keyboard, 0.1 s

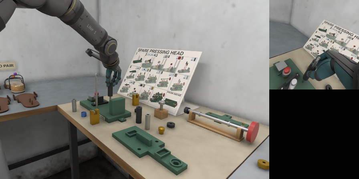R -100 178 771, -27 93 23, 57 -4 82, 14, tips 13 25 105, 17 53 106, 3 51 105. Base. Camera 1117, 1 25 97, 100 -3 0

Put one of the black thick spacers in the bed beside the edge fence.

> f11 x14 thumb -1 -4 1 index 1 3 0 middle 0 2 1
